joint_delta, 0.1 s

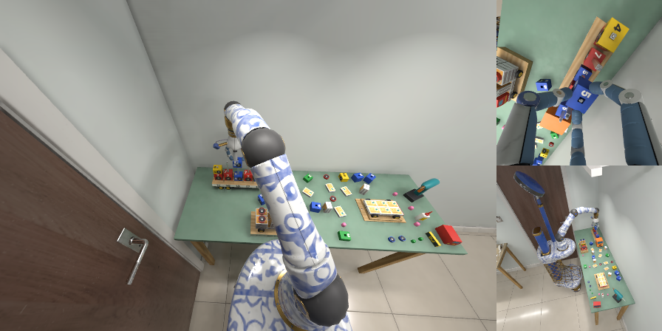R joints -34 46 -15 66 13 73 18, 567 243 210, -7 -1 -100, 100 0 -7, 37, tips 0 -21 143, 27 10 145, -27 11 145. Torso joints 576. Base. Camera 18 156 798, 66 4 -75, 6 -100 0

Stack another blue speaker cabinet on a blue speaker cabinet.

R493523493530515450490485t500501500i489497497m511497497 B500500500
